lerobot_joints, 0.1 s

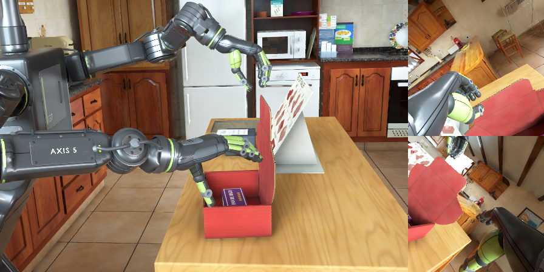R joints 49 85 -59 115 52 -9 28, 521 -311 206, 57 22 -79, 69 39 61, 96, tips 15 -12 123, 21 106 124, 4 106 125, -13 107 122, -28 104 102. L joints 99 14 -77 84 50 -84 69, 603 -18 337, 26 -7 -96, -97 1 -26, 15, tips 15 -33 124, 21 -63 125, 4 -63 125, -12 -65 122, -28 -67 109. Torso joints 472. Base. Camera 478 -1135 518, 0 96 -27, 100 -1 -4
{"right_j1.pos": 49.5, "right_j2.pos": 85.0, "right_j3.pos": -59.3, "right_j4.pos": 115.5, "right_j5.pos": 51.7, "right_j6.pos": -9.3, "right_j7.pos": 27.6, "right_grip.pos": 100, "right_thumb_x.pos": 15.0, "right_thumb_y.pos": -12.3, "right_thumb_z.pos": 122.9, "right_index_x.pos": 21.1, "right_index_y.pos": 105.7, "right_index_z.pos": 124.2, "right_middle_x.pos": 4.2, "right_middle_y.pos": 106.2, "right_middle_z.pos": 125.0, "right_ring_x.pos": -12.9, "right_ring_y.pos": 106.7, "right_ring_z.pos": 121.8, "right_little_x.pos": -27.8, "right_little_y.pos": 104.3, "right_little_z.pos": 102.1, "left_j1.pos": 99.4, "left_j2.pos": 13.6, "left_j3.pos": -76.9, "left_j4.pos": 84.2, "left_j5.pos": 50.3, "left_j6.pos": -83.6, "left_j7.pos": 68.5, "left_grip.pos": 16, "left_thumb_x.pos": 15.3, "left_thumb_y.pos": -32.6, "left_thumb_z.pos": 123.6, "left_index_x.pos": 21.0, "left_index_y.pos": -62.7, "left_index_z.pos": 124.8, "left_middle_x.pos": 4.0, "left_middle_y.pos": -63.3, "left_middle_z.pos": 125.1, "left_ring_x.pos": -12.2, "left_ring_y.pos": -65.3, "left_ring_z.pos": 121.9, "left_little_x.pos": -27.8, "left_little_y.pos": -67.3, "left_little_z.pos": 109.3, "t1.pos": 471.9, "forward.pos": 0.0, "left.pos": 0.0, "turn_left.pos": 0.0}

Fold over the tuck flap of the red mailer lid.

{"right_j1.pos": 34.8, "right_j2.pos": 76.0, "right_j3.pos": -43.1, "right_j4.pos": 114.4, "right_j5.pos": 29.3, "right_j6.pos": -12.2, "right_j7.pos": 43.0, "right_grip.pos": 100, "right_thumb_x.pos": 15.0, "right_thumb_y.pos": -12.3, "right_thumb_z.pos": 123.0, "right_index_x.pos": 21.1, "right_index_y.pos": 105.9, "right_index_z.pos": 124.2, "right_middle_x.pos": 4.2, "right_middle_y.pos": 106.4, "right_middle_z.pos": 125.0, "right_ring_x.pos": -12.8, "right_ring_y.pos": 106.2, "right_ring_z.pos": 121.8, "right_little_x.pos": -27.7, "right_little_y.pos": 104.2, "right_little_z.pos": 103.0, "left_j1.pos": 98.0, "left_j2.pos": 13.1, "left_j3.pos": -77.8, "left_j4.pos": 82.0, "left_j5.pos": 48.9, "left_j6.pos": -81.2, "left_j7.pos": 67.9, "left_grip.pos": 21, "left_thumb_x.pos": 15.4, "left_thumb_y.pos": -29.1, "left_thumb_z.pos": 124.9, "left_index_x.pos": 21.0, "left_index_y.pos": -65.1, "left_index_z.pos": 125.2, "left_middle_x.pos": 4.1, "left_middle_y.pos": -63.6, "left_middle_z.pos": 125.1, "left_ring_x.pos": -12.2, "left_ring_y.pos": -65.2, "left_ring_z.pos": 122.0, "left_little_x.pos": -27.6, "left_little_y.pos": -67.6, "left_little_z.pos": 109.4, "t1.pos": 472.0, "forward.pos": 0.0, "left.pos": -0.1, "turn_left.pos": 0.0}
